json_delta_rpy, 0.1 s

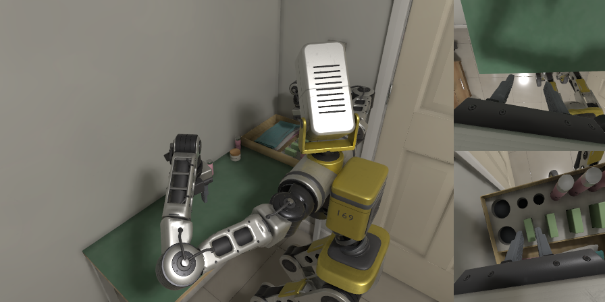R 311 -511 95, -34 2 -94, 9 100 -1, 25. L 307 288 243, 8 -3 -100, -33 -94 0, 61. Base. Camera -216 758 886, 52 -64 -56, -80 -60 -6

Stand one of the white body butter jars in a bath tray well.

{"right": {"position": {"x": 0.2, "y": 1.5, "z": 0.2}, "rotation": {"roll": 0.0, "pitch": 0.0, "yaw": 1.0}}}
